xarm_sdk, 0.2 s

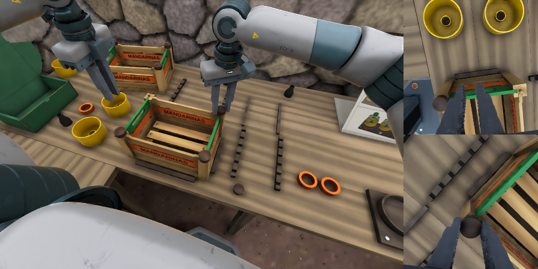R 522 138 149, 0 0 -100, -65 76 0, 32. L 385 440 215, 0 0 -100, 100 9 0, 18. Base. Head 24 53. Camera 122 33 560, 54 24 -81, 40 -92 0
right.set_servo_cartesian([521.8, 137.7, 149.0, 179.9, -0.2, -139.7])
right.set_gripper_position(216)
left.set_servo_cartesian([385.4, 439.6, 215.1, 180.0, -0.1, 95.4])
left.set_gripper_position(118)
base.move(0.0, 0.0, 0.0)
head.move(23.6, 53.4)

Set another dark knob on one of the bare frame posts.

right.set_servo_cartesian([521.3, 137.1, 142.0, 179.9, -0.1, -139.8])
right.set_gripper_position(151)
left.set_servo_cartesian([385.4, 439.7, 215.1, 180.0, -0.1, 95.4])
base.move(0.1, 0.0, 0.0)
